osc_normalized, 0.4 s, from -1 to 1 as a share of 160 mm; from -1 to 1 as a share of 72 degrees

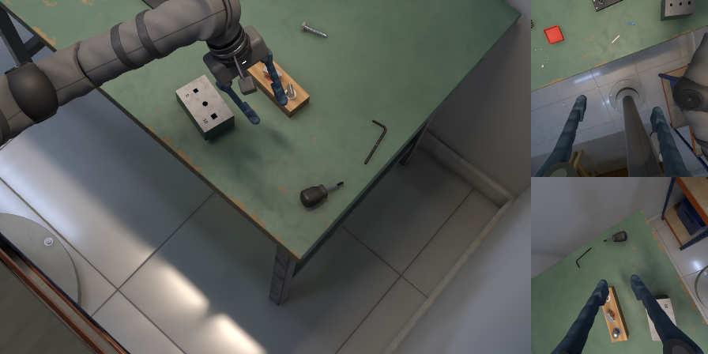R 646 -480 157, 11 -41 -91, -93 28 -24, 44. L 415 -31 303, 0 0 -100, -50 -87 0, 124. Camera 176 -845 1304, 30 22 -93, 66 -75 3

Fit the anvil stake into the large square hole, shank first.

[0.432, 0.282, -0.177, -0.173, 0.139, 0.297, 0.29, 0.000, 0.000, 0.000, 0.000, 0.000, 0.000, -1.00]
